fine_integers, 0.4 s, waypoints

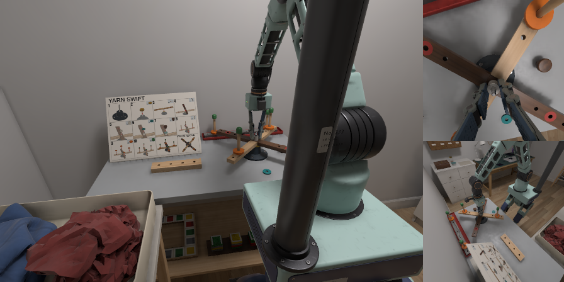R 516 -13 103, 0 0 -100, 0 -100 0, 22. Base. Camera -299 287 487, 89 -11 -44, -14 -99 -3
51619,-1326,10347,-31403,64,-7,2225,0,0,0

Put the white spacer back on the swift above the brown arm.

51621,-1326,10345,-31402,59,-1,1466,6,-4,-1
